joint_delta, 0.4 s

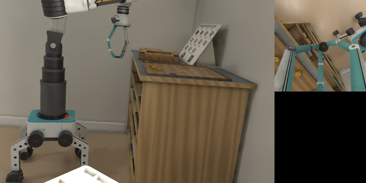R joints -21 75 37 121 -97 104 92, 349 -422 862, 0 0 -100, -35 94 0, 22, tips 0 -10 199, 24 14 200, -13 8 199. Torso joints 269. Base. Camera 116 -1784 1016, 23 94 -23, 97 -22 8

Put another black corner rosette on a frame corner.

R644542313509508457549485t501506498i477491493m518496494 B500500500
